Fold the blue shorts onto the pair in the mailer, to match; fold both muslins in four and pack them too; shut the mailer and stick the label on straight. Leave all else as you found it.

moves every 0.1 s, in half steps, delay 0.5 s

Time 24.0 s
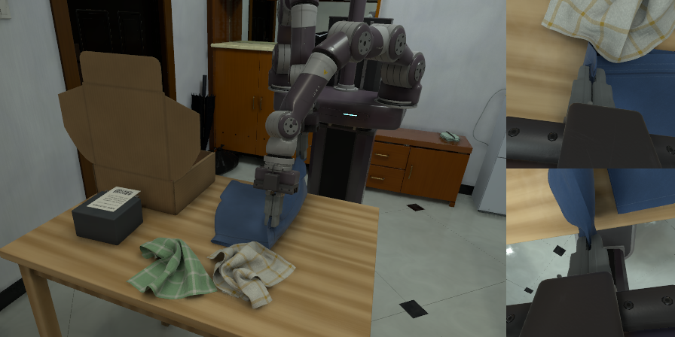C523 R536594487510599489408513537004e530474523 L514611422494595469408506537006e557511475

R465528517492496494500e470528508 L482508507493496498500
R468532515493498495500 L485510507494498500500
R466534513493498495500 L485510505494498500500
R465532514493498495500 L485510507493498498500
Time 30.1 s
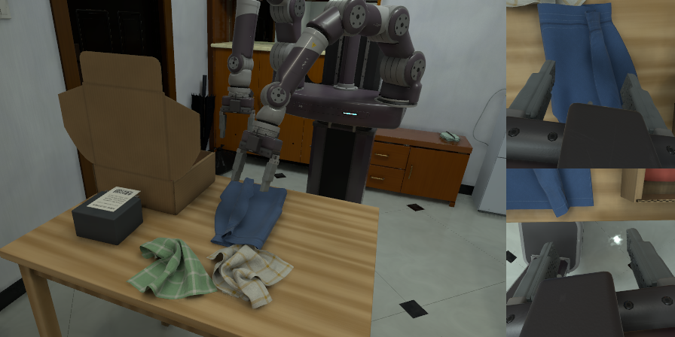C523 R487589516496599484401499517080e503466538 L502598447476593471420498560078e558496489

R479492518506486500500 L518510527500534494500
R480490520504486502503 L518510527500534494500
R481490521504486502500 L518512527502534493500
R481492521506486500500 L518512527502536493503
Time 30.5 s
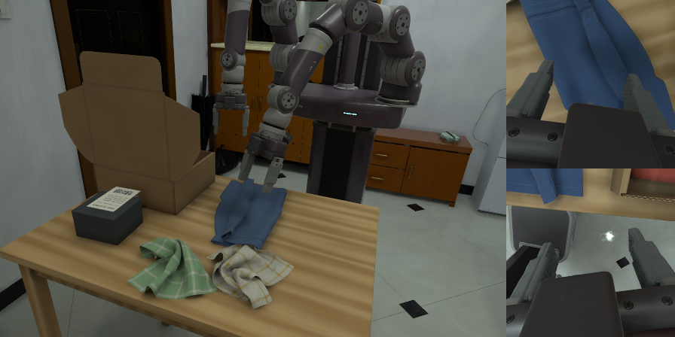C523 R482588519498599487400499506084e498464538 L504601451473594478435499576082e558494488

R479492521506486500500 L518510527500536494500
R479492521507486502504 L517510525502534496500
R479490521507486502500 L517510525503534495500
R480490520506486500500 L519512526502534493504
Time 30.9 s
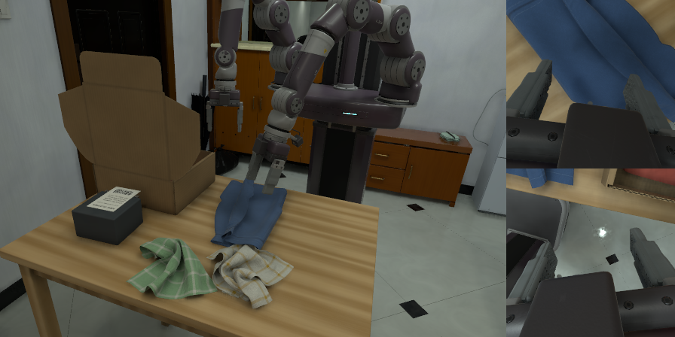C523 R477586524499600491400499494087e495462541 L508604458473595487460501592085e559493488

R479490518506484500500 L519512526500536494500
R480490520506484500503e499502511 L519510526500536494500
R480490520506486500500e499502511 L519510526500534494500
R485492516504490502500e499500508 L512518524502526496500
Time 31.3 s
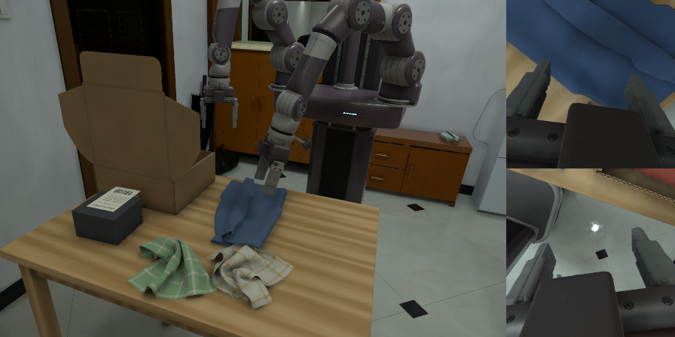C523 R472584528500600495401499485091e494462543 L511606463474596494482501598088e560494488

R494496508e498500501 L500528516
R500498503e499500498 L494538511502504499500
R501498502500500500500e499500498 L489540509
R503498500e500500500 L489540509
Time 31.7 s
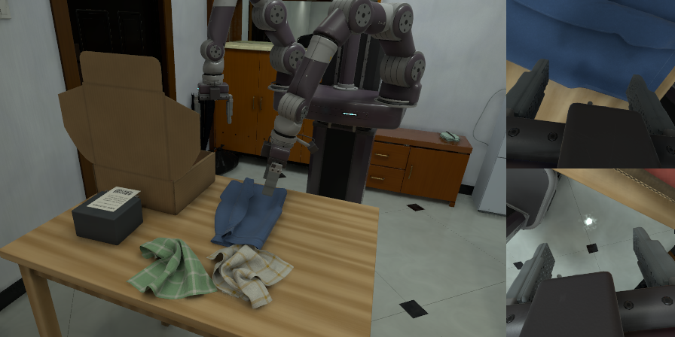C523 R467582532500600499404500472094e493462547 L515609469479598502511501599092e561496489

Re502500499 L489540509
L494530508
L498512504
L501502502
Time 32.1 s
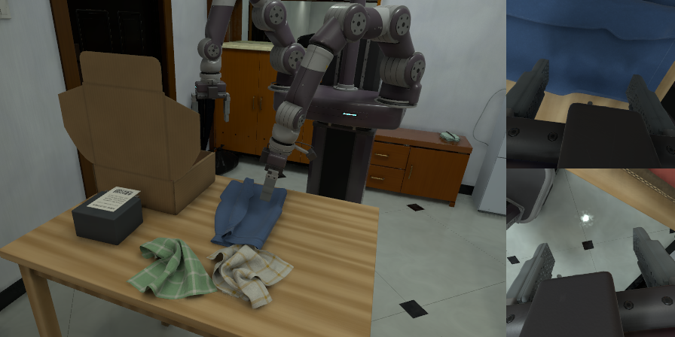C523 R465582533500600500404500470094e493462547 L514616471480598504517500598092e559500489

hold
hold
L487498503
L473498505
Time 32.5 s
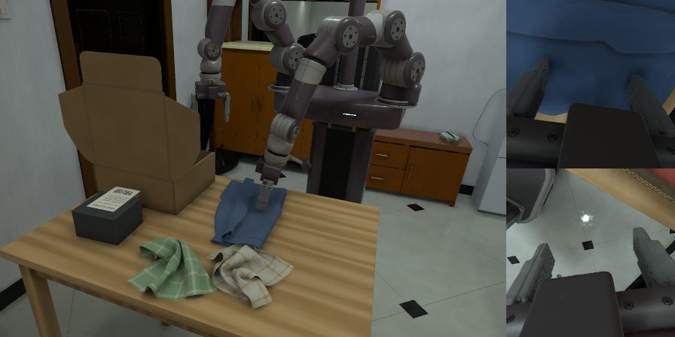C523 R465582533500600500404500470094e493462547 L511623473480598504517500598092e555508489

L467498507
L467498507
L466496506
L467498507
L467498507
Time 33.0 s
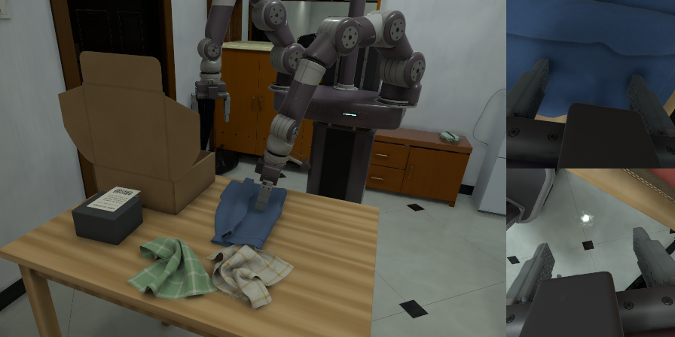C523 R465582533500600500404500470094e493462547 L510623473480598504517500598092e554508489

L467498507
L467498507
L467498507
L467498507
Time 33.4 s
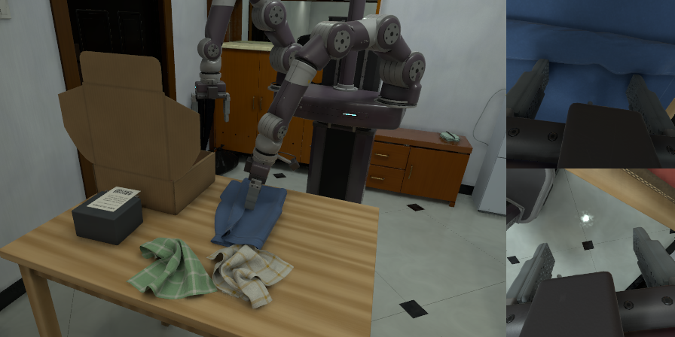C523 R465582533500600500404500470094e493462547 L502623474480598504517500598092e550512491

L467498507
L468498506
L467498505
L467498507
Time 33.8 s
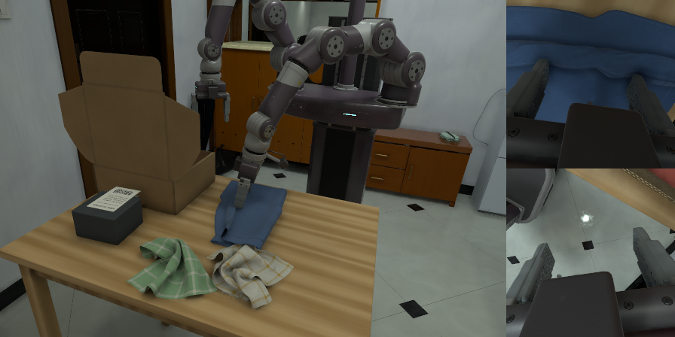C523 R465582533500600500404500470094e493462547 L494624476480598504517500599092e547515493

L467500507
L467500507
L468494506
L477474504
